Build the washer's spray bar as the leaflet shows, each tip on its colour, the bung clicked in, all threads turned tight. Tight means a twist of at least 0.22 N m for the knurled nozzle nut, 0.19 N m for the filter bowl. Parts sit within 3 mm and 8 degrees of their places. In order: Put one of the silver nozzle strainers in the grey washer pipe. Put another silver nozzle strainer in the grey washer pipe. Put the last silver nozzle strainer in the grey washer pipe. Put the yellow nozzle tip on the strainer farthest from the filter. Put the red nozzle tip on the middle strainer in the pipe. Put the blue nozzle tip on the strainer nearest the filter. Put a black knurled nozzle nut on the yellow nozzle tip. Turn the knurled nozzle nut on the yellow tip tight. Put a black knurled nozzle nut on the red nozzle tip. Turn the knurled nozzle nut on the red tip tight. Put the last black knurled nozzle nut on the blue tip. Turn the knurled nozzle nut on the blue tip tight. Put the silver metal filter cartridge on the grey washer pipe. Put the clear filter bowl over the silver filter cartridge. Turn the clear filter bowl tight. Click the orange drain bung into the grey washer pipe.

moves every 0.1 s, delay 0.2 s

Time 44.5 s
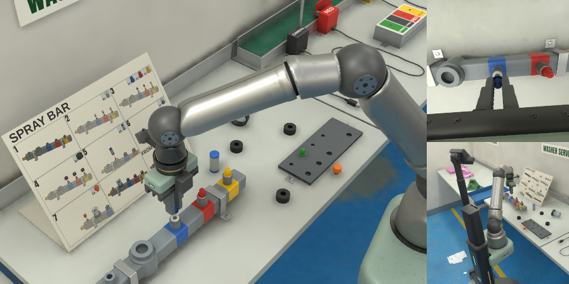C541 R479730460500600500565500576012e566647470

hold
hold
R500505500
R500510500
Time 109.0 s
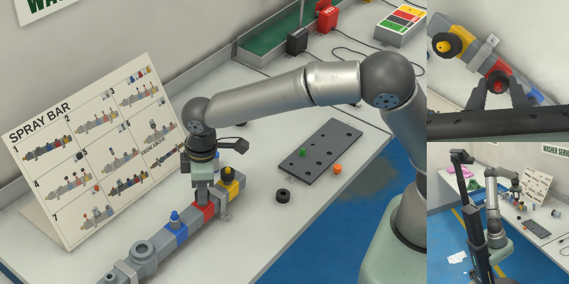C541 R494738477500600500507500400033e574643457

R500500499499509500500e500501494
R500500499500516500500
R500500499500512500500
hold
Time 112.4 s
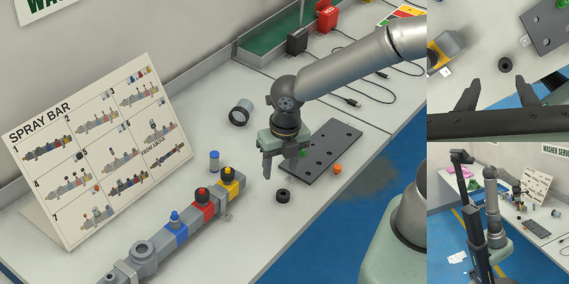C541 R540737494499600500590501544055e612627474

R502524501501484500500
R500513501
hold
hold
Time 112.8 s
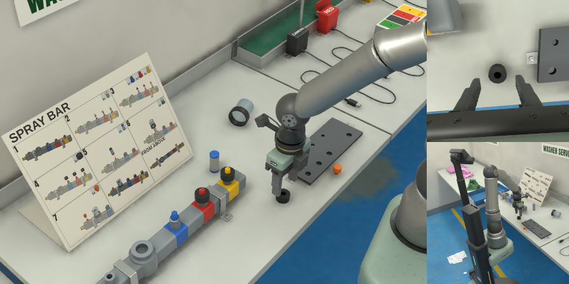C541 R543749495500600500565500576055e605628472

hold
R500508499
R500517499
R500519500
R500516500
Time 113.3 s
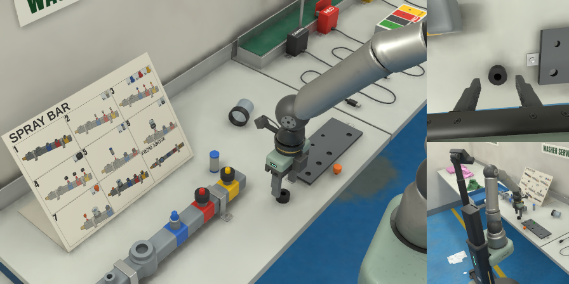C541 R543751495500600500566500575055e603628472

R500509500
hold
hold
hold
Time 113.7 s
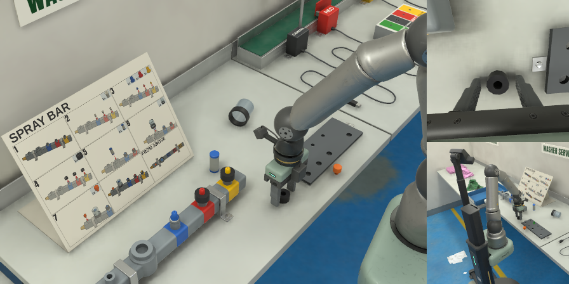C541 R543757495500600500566500575055e597630470

R500500500500499500470
hold
hold
hold
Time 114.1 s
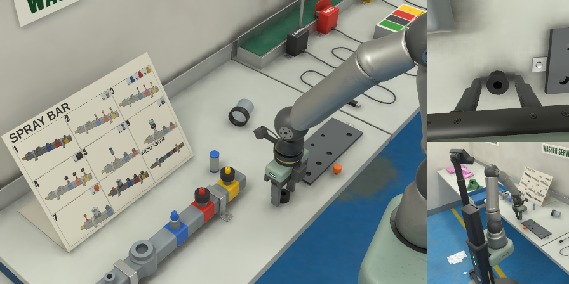C541 R543757495500600500565500576053e597630470

R499498500
R498487499500499500500
R495477497500494500500
R489475494500478500500
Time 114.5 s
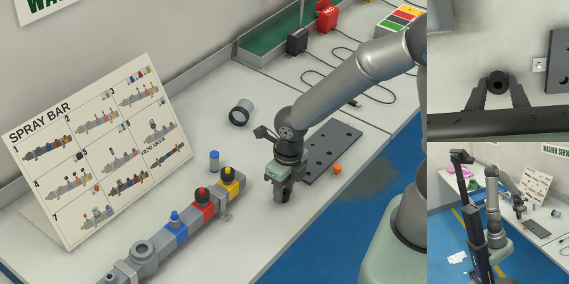C541 R542756495500600500565500576034e597630470

R482478490500461500500
R478480488500454500500
R476483487500453500500e494502495
R475485486500453500500
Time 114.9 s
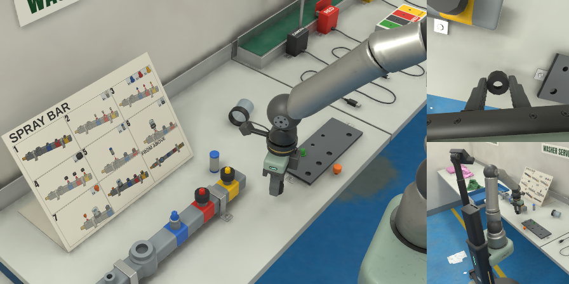C541 R536746491500600500528500596034e603628472

R474486486500453500500
R475487487500453500500
R474488486500452500500
R474488486500452500500
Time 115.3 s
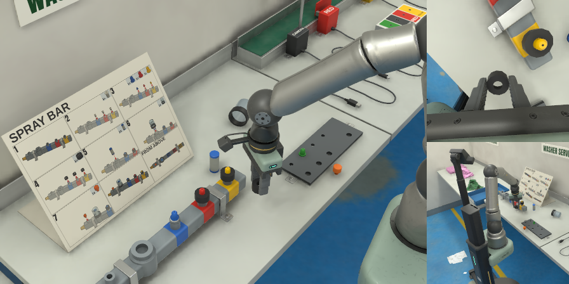C541 R525739485500600500456500590034e600629470

R474488486500453500500
R475487486500453500500
R474487486500453500500
R474488486499453500500e484506497
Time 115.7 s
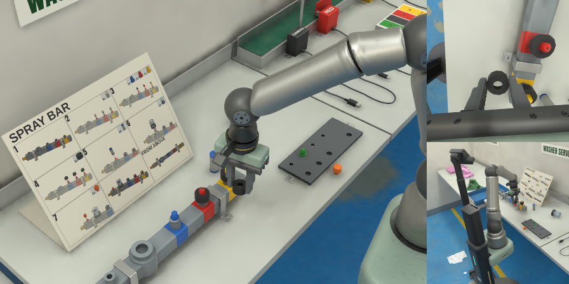C541 R514733479500600500407500537034e593631470

R474488486499452500500e484507497
R474488485500452501500
R474488486500453501500
R475488486500453500500
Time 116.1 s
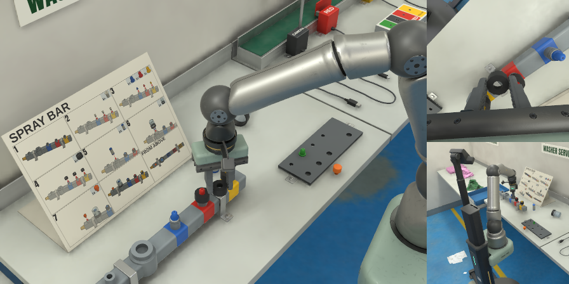C541 R502727472500600500406500465034e586634469

R474489485500453500500
R473491485500452500500
R474493486500454500500
R481497490499466501500
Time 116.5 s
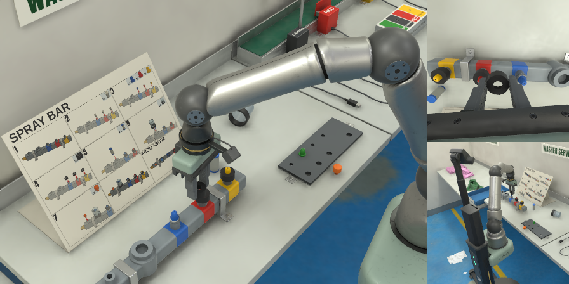C541 R492723467500600500446500416034e578638470

R488501493499477500500e489507508
R491504495500482500500e487509523
R491505495500483500500e485512536
R491503496500483500500e484516540
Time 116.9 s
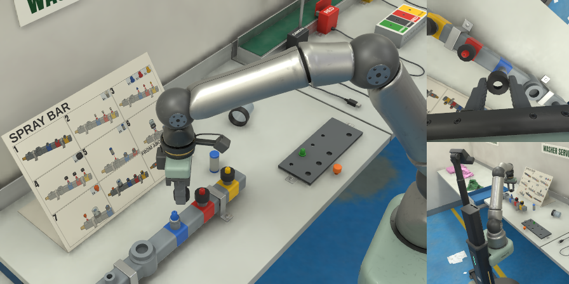C541 R483721462500600500498500400034e571643472

R493507496500485501500e485517535
R495515497499489501500e488516527
R499514497499493500500e492511516
hold
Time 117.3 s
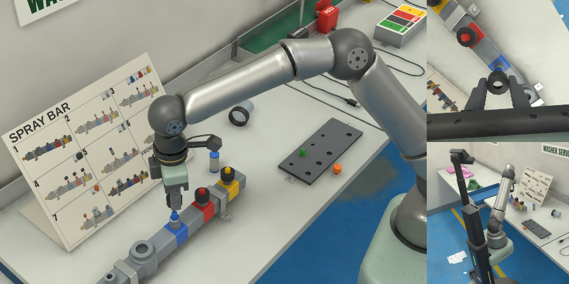C541 R479724460500600501523501403034e564649488

R500501499
R500500500
hold
R500506500
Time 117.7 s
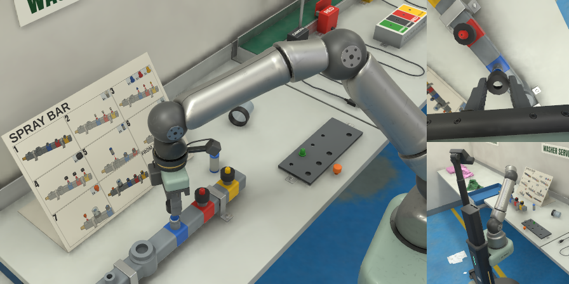C541 R479728460500600500529500404034e562652492

R500515500
R500520500
R500520500
R500514500
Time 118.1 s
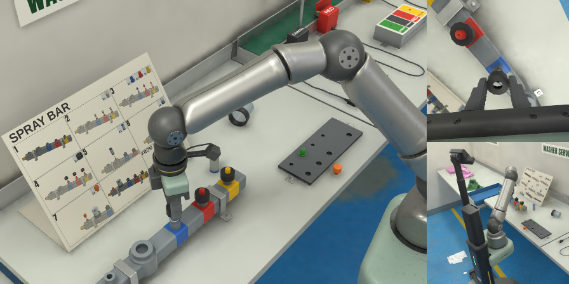C541 R479732460500600500529500404034e561653492

hold
R500501500
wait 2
R500501500500514500500
R500501500500537500500
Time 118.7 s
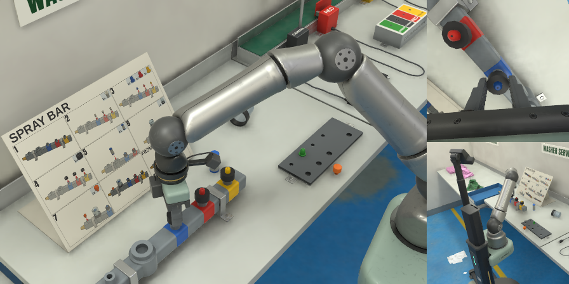C541 R479737460500600500529500404034e560654493

R500501500500550500500
R500501500500554500500
R500501500500554500500
R500501500500554500500
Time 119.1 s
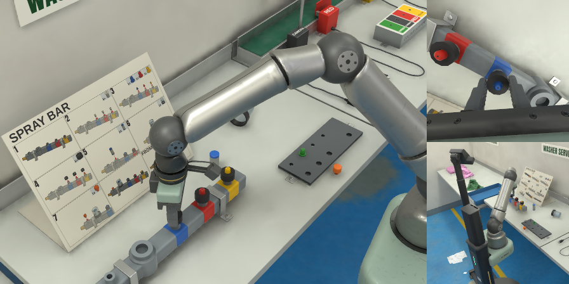C541 R479737460500600500482500402034e561653490

R500501500500554500500
R500501500500554500500
R500501500500554500500
R500501500500554500500
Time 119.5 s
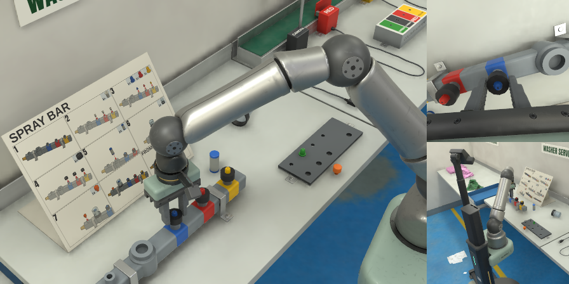C541 R479737460500600500415500448034e562651484

R500501500500554500500
R500501500500554500500
R500501500500553500500
R500501500500553500500
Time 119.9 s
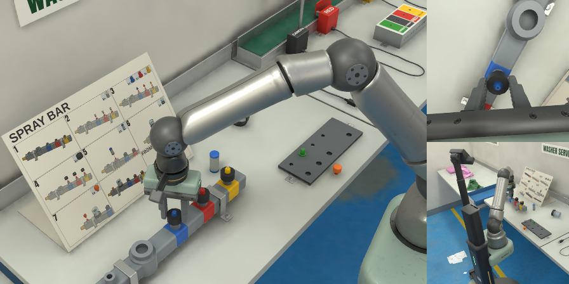C541 R479737460500600500404500528034e563649478

R500501500500554500500
R500501500500554500500
R500501500500554500500
R499501500500554500500
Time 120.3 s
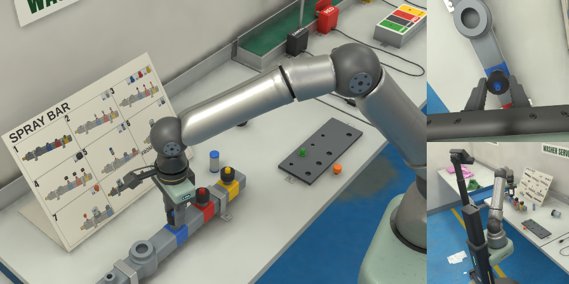C541 R479737460500600500456500590034e564648472

R499501500500554500500
R500501500500554500500
R500501500500554500500
R500501500500554500500
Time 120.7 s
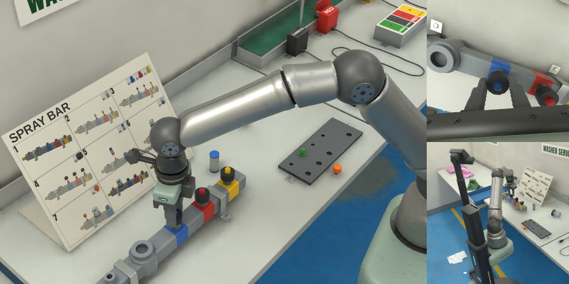C541 R479737460500600500527500596034e564648467

R500501500500554500500
R500501500500553500500
R500501500500554500500
R500501500500554500500
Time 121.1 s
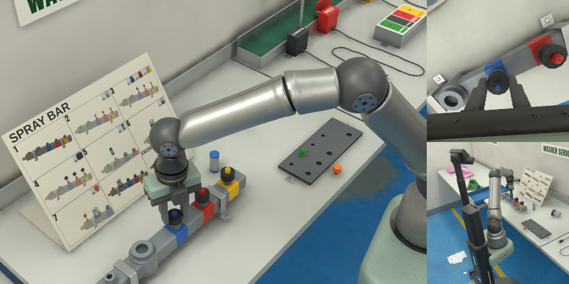C541 R479737460500600500590500545034e565649461

R500501500500554500500
R500501500500554500500
R500501500500554500500e500504483
R500501500500554500500
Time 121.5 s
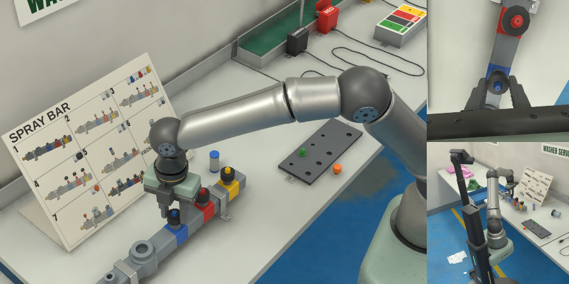C541 R479737460500600500589500454034e565650456

R500501500500552500500
R500501500500550500500
R500501500500540500500e500508483
R500500500500520500500
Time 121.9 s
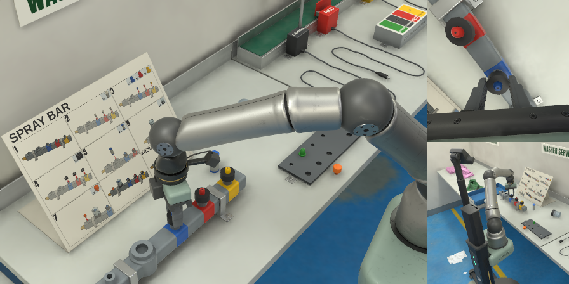C541 R479737460500600500527500404034e565652449

hold
hold
R500500500500499500515
hold
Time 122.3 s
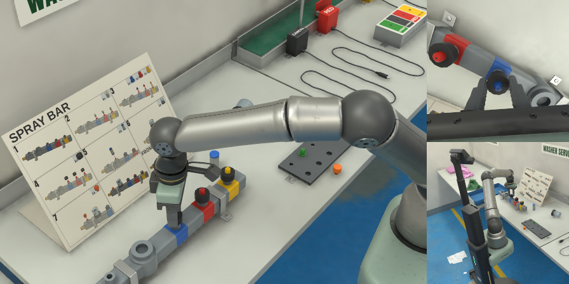C541 R479737460500600500490500401034e565654445

hold
hold
R500500500500498500500
R500500500500479500500
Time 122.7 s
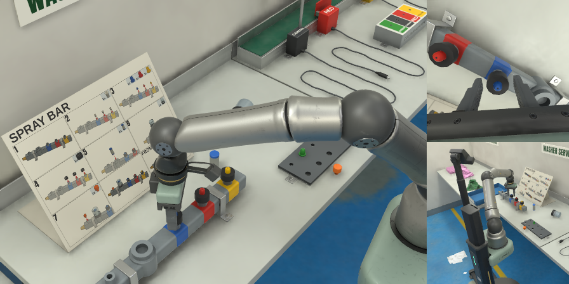C541 R479737460500600500491500400049e565654445

R500500500500458500500
R500500500500449500500
R500500500500446500500
R500500500500446500500
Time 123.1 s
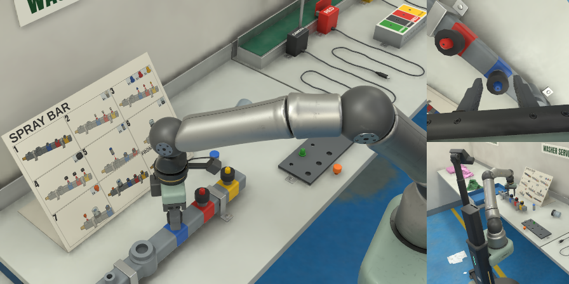C541 R479737460500600500523500403049e565653447

R500500500500446500500
R500500500500446500500
R500500500500446500500
R500500500500447500500
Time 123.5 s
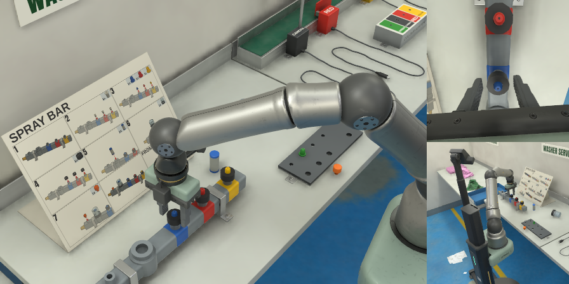C541 R479737460500600500588500452049e565651454

R500500500500447500500
R500500500500446500500
R500500500500446500500
R500500500500446499500
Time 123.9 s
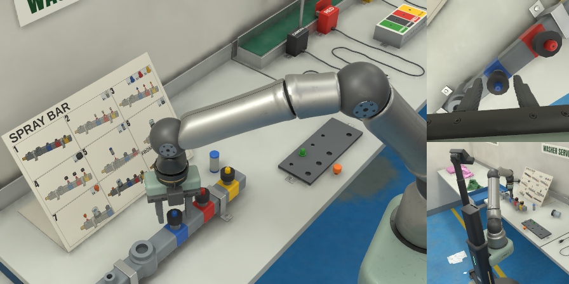C541 R479737460500600500598500522049e565649460

R500500500500446499500
R500501500500447500500e499499509
R500500500500447500500
R500500500500446500500
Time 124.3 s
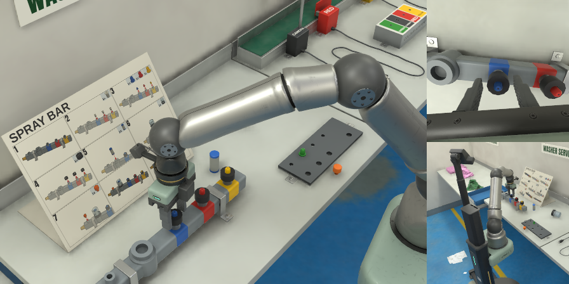C541 R479737460500600500539500592049e564649466

R500500501500446500500
R500500500500446500500
R500500500500446500500
R500500500500447500500
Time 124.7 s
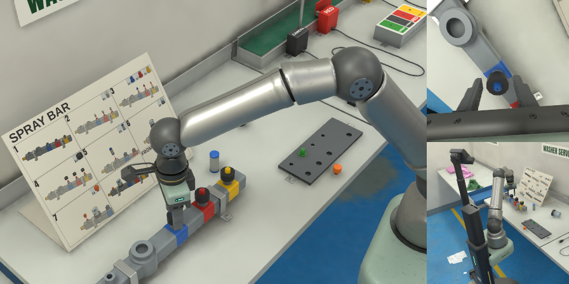C541 R479737460500600500458500591049e564648471

R500500500500447500500
R500500500500446500500
R500500500500446500500
R500500500500446500500
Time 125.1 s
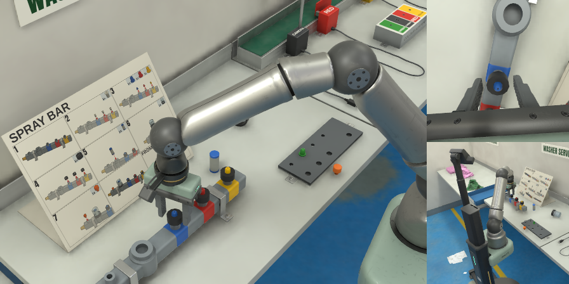C541 R479737460500600500408500540049e563649476

R500500500500447500500
R500500500500447500500
R500500500500446500500
R500500500500446500500
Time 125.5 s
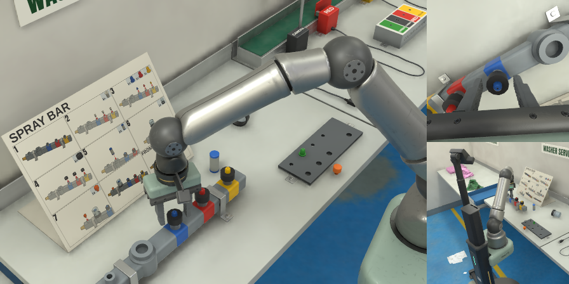C541 R479737460500600500413500450049e562650482

R500500500500446500500
R500501500500447500500
R500500500500449500500
R500500500500467500500
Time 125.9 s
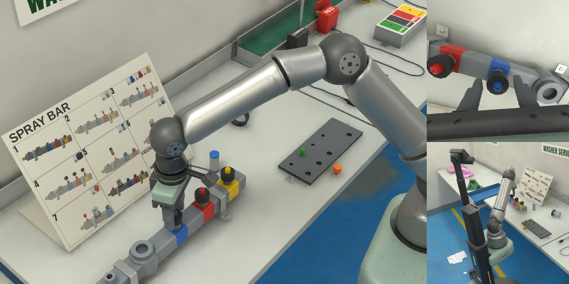C541 R479737460500600500479500402049e561652489

hold
R500500499500498500500
hold
hold
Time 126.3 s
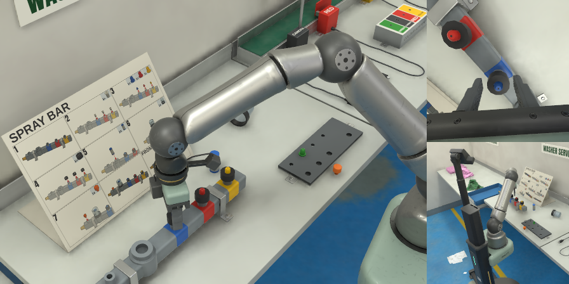C541 R479737460500600500529500404049e560654492

R500500500500501500477
hold
hold
hold
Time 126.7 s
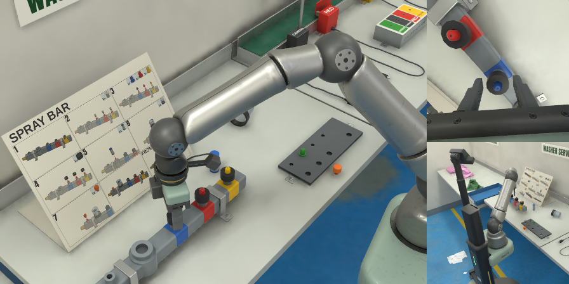C541 R479737460500600500529500404034e560654492

R500500500500502500500
R500500500500521500500
R500500500500542500500
R500500500500552500500
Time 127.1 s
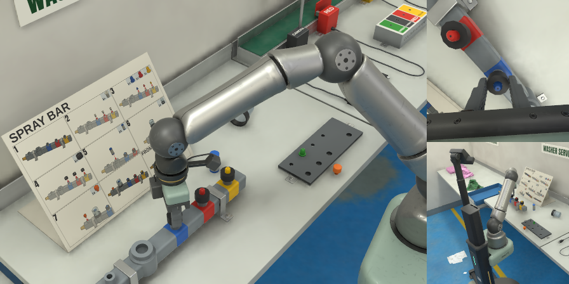C541 R479737460500600500527500404033e560654492

R500500500500554500500e504493483
R500500500500554500500
R500500500500554500500
R500500499500553500500
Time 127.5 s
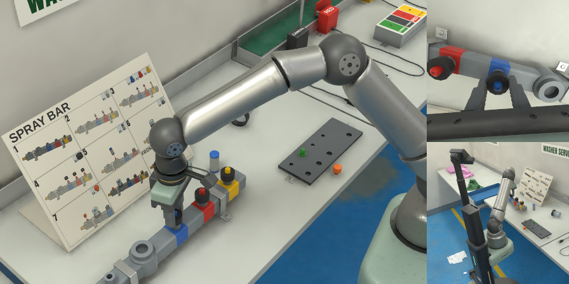C541 R479737460500600500456500410033e561652486

R500500499500553501500
R500500499500554501500
R500500499500554500500
R500500499499554500500
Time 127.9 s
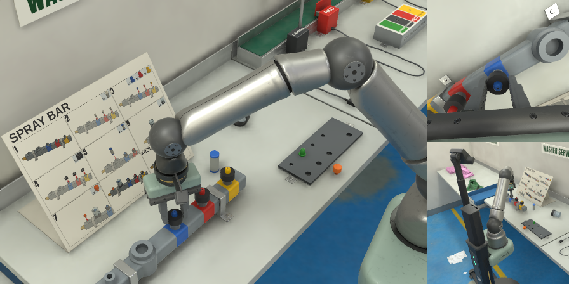C541 R479737460500600500407500462033e562650480

R500500499500554501500
R500500500500553500500
R500500500500553500500
R500500500500554500500
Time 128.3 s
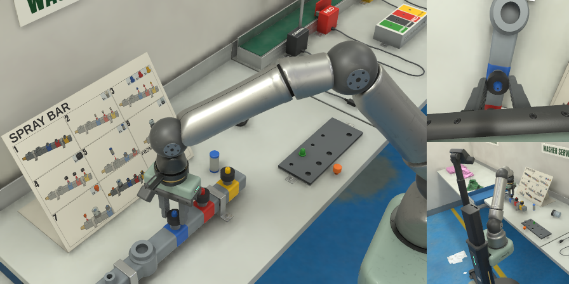C541 R479737460500600500415500553033e563649475

R500500500500554500500
R499500500500554500500
R499500500500554500500
R499500500500554500500
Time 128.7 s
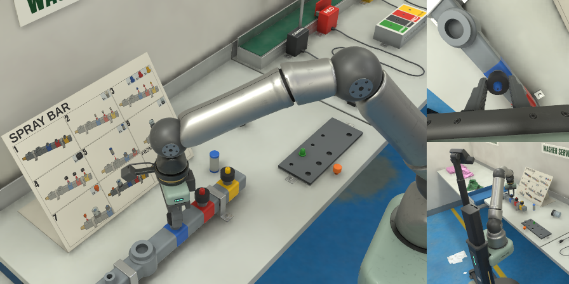C541 R479737460500600500482500598033e564648469

R500500500500554500500
R500500500500554500500
R500500500500554500500
R500500500500554500500
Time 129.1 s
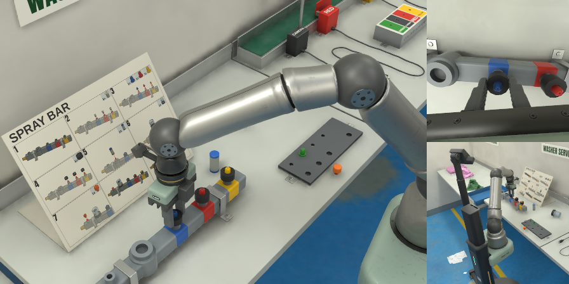C541 R479737460500600500560500580033e564649464

R500500500501553500504e501503483
R500500500501554500500
R500500500500554500500
R500500500500554500500
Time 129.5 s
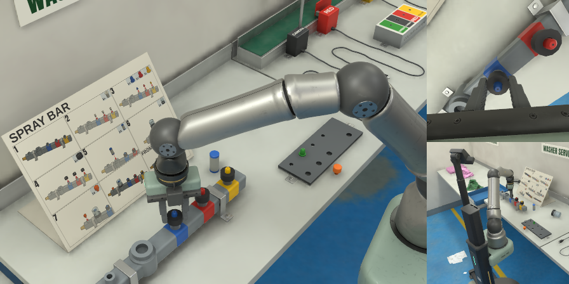C541 R479737460500600500598500519033e565649458

R500500500500554500500
R500500500500553500500
R500500500500554500500
R500500500500554500500
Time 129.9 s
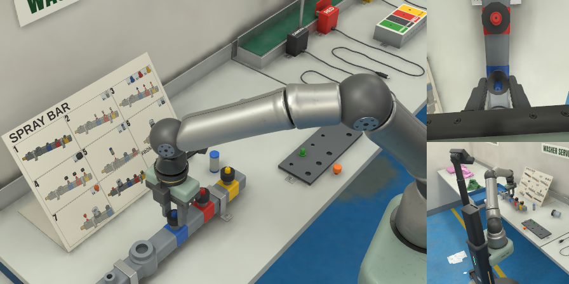C541 R479738460500600500573500432033e565651452

R500500500500551500500e499509482
R500500500500533500500
R500500500500512500500
hold
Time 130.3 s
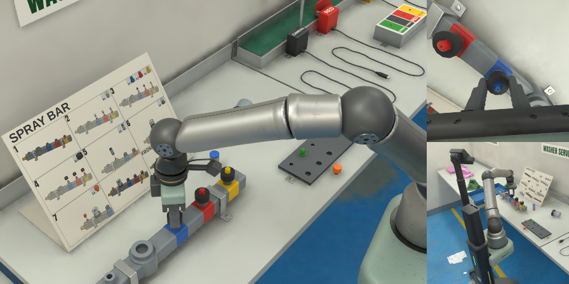C541 R479738460500600500501500400033e565654445

hold
R500500500500500500516
hold
hold
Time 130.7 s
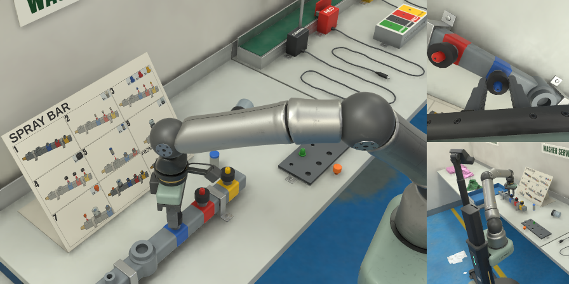C541 R479738460500600500490500400033e565654444

hold
R500500500500489500500
R500500500500467500500
R500499500500452500500
